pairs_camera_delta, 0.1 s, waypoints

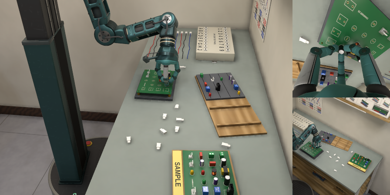R 88 -71 1308, 4 83 55, 16 -55 82, 17, tips 0 -17 152, 14 8 152, -14 8 152. Base. Camera 715, -4 -84 -55

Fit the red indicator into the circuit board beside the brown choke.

position x=+0 y=+0 z=+0 rotation rx=+0.0 ry=+0.6 rz=+0.4 grip=+3 thumb thumb_x=+0 thumb_y=-1 thumb_z=+1 index index_x=+2 index_y=+1 index_z=+0 middle middle_x=-2 middle_y=+1 middle_z=+0 | base forward=+0 left=+0 turn_left=+0.0
